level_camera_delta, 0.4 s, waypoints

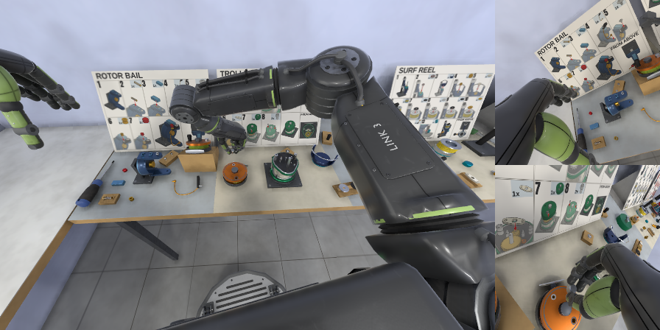R -50 386 403, 0 100 -2, 87 1 50, 7, tips 15 36 124, 24 59 125, 6 56 125, -10 41 61, -21 40 55. L -339 168 250, 0 100 0, 22 0 -98, 96, tips 15 12 123, 21 -106 124, 4 -106 125, -13 -107 122, -28 -104 102. Base. Camera 496, 0 76 66, 100 0 0

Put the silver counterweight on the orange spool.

R500539499500500501493t501504499i499497499m500498499r500500500l500500500 L500500499 B500500500
